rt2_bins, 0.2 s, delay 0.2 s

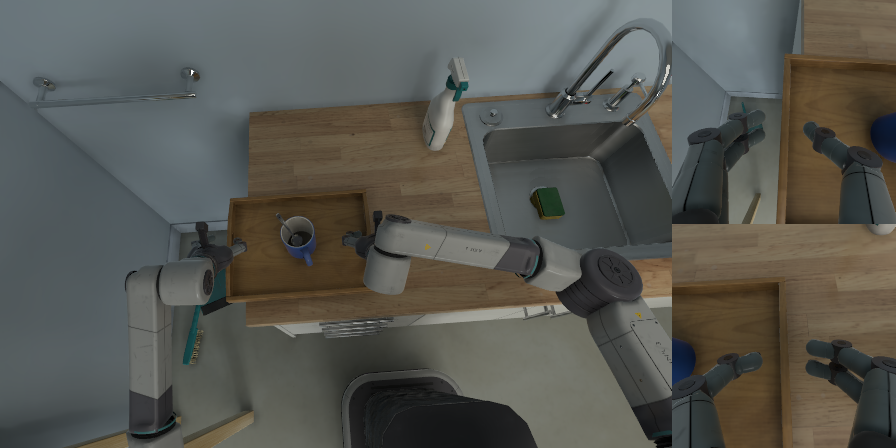R 570 137 971, 60 1 -80, 1 -100 0, 42, tips 0 -30 130, 12 29 131, -12 29 131. L 565 488 982, 59 0 -81, 0 -100 0, 42, tips 0 30 146, 12 -28 147, -12 -29 147. Camera 269 229 1816, 36 -1 -93, -7 -100 -1

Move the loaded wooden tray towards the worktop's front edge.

0 130 128 120 128 128 128 192 128 133 127 128 124 128 128 124 128 128 128 120 128 128 128 191 128 124 128 128 132 128 128 132 128
